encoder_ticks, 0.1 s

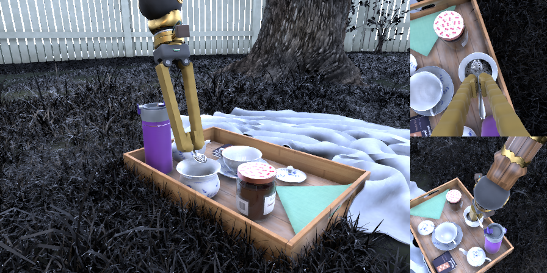R joints 0 92 54 -31 41 -55, 1042 -102 128, -6 -34 -94, -98 17 0, 3. Camera 650 -560 353, 65 68 -33, 72 -69 -1
2044,3098,2665,1698,2519,1422,3

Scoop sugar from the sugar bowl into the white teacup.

2044,3099,2664,1699,2520,1421,0
